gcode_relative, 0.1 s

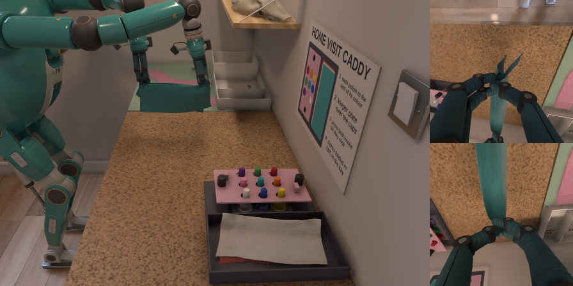R 698 -241 997, 19 5 -98, 1 100 5, 0, tips 0 -5 141, 12 -8 142, -12 7 145. L 505 -234 998, 10 -16 -98, 2 99 -16, 0, tips 0 -11 140, 12 -17 145, -12 -11 143. Base. Camera 657 -1326 1411, 7 85 -52, 100 -6 3

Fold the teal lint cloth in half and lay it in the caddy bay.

M100 (base) 7.2 -13.2 -0.1
